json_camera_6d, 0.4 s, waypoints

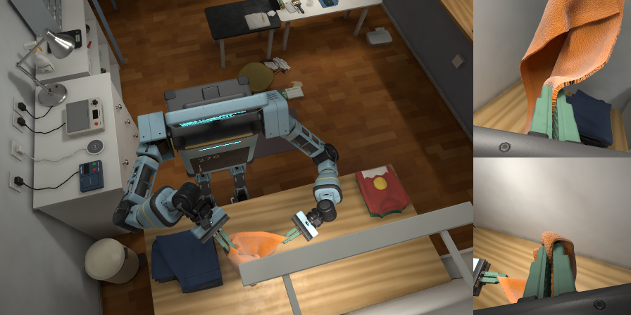R -22 279 992, 61 77 20, -70 64 -31, 5. L 190 326 1259, -84 53 -13, -54 -75 38, 3. Base. Camera 2414, -1 -44 -90
{"right": {"position": [-0.022, 0.279, 0.992], "rotation": [0.370, -0.050, -0.928, -0.702, 0.639, -0.315], "gripper": 0.005}, "left": {"position": [0.190, 0.326, 1.259], "rotation": [-0.103, -0.386, -0.917, -0.540, -0.752, 0.378], "gripper": 0.003}, "base": [0.000, 0.000, 0.000]}

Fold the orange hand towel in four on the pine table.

{"right": {"position": [-0.019, 0.294, 1.027], "rotation": [0.476, -0.117, -0.872, -0.524, 0.759, -0.388], "gripper": 0.006}, "left": {"position": [0.237, 0.316, 1.254], "rotation": [-0.233, -0.323, -0.917, -0.476, -0.785, 0.397], "gripper": 0.000}, "base": [0.000, 0.000, 0.000]}
